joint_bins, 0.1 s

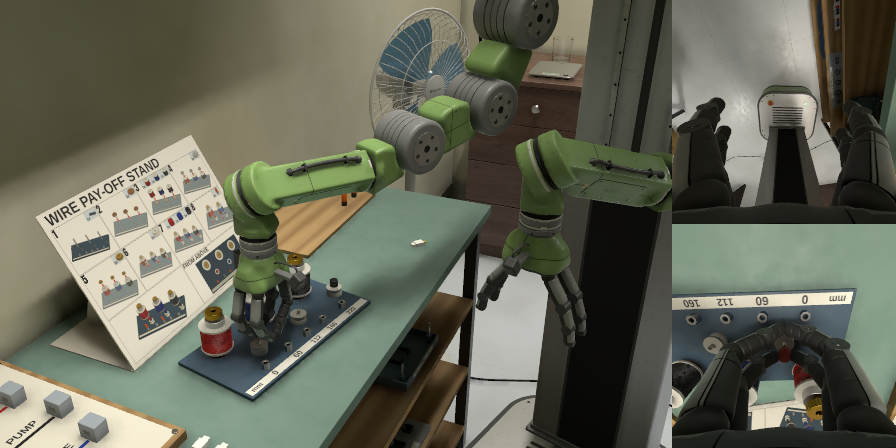R joints 13 27 40 29 39 -116 20, 619 -322 63, 0 -1 -100, 99 11 0, 0, tips 18 -6 146, 18 7 146, -18 14 147, -18 -13 147. L joints -28 -42 96 54 127 138 -115, 387 35 125, 0 0 -100, 0 -100 0, 126, tips 18 74 147, 18 -74 147, -18 -74 147, -18 74 147. Torso joints 705. Base. Camera 1255 439 748, -65 -61 -45, -67 74 -3

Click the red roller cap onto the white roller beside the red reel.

128 129 124 128 126 132 126 0 128 128 128 128 128 128 128 128 128 128 128 128 128 128 128 128 128 128 128 255 128 128 128 128 128 128 128 128 128 128 128 128 128 128 128 128
